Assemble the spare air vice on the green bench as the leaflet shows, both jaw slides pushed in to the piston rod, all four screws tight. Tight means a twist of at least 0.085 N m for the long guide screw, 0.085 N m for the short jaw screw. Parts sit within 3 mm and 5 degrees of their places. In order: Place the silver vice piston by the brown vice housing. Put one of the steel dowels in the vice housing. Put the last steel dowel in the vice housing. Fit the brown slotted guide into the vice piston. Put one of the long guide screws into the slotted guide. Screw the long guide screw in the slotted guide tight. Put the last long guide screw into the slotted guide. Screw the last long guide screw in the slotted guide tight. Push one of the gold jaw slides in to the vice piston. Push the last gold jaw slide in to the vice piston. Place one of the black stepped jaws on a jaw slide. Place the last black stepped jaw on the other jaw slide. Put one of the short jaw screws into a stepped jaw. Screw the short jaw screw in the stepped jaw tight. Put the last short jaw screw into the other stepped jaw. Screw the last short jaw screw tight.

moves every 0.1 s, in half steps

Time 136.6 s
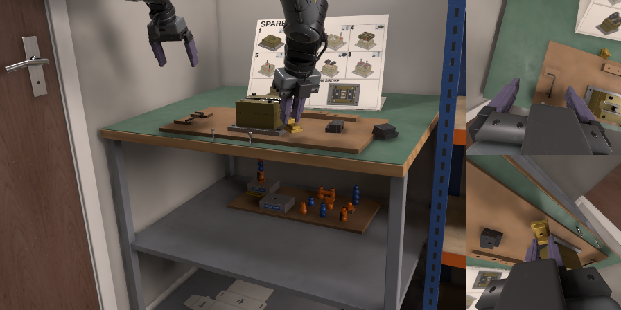C520 R530580517487593536406500467019e515477427 L459553579516593534591500459094e400474491

R496418505500498500500
R487420514499492498500
R472436531499484498500e504498495
R453464546497474499500e521518516
R442486559497468499500e528532537
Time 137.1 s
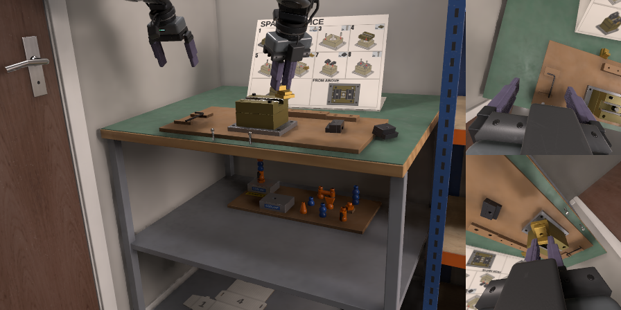C520 R524562523484593533410500456019e514475424 L459553579516593534591500459094e399474491

R435500563499466498500e529538550
R435506563500466500500e524538558
R437506562500464500500
R435504563500464500500
R433506564501466502500
